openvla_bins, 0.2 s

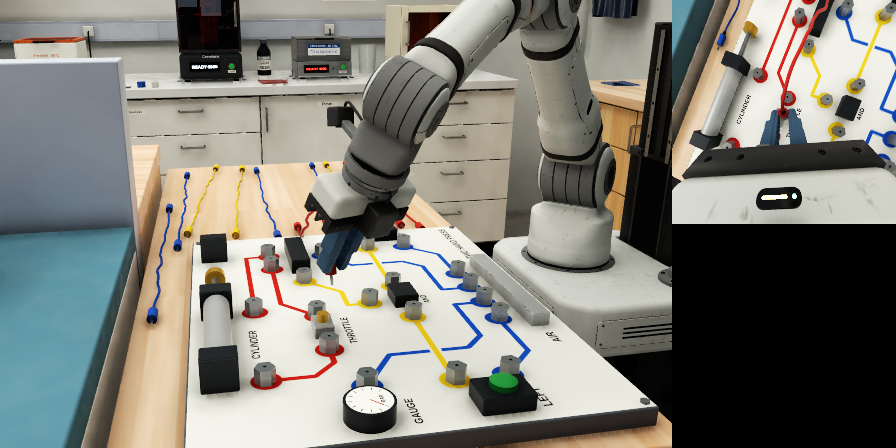R -2 42 800, -32 73 61, 80 -14 59, 12. Base. Camera 402, 0 -95 -31

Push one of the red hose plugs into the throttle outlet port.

130 143 104 148 120 136 0 128 128 128
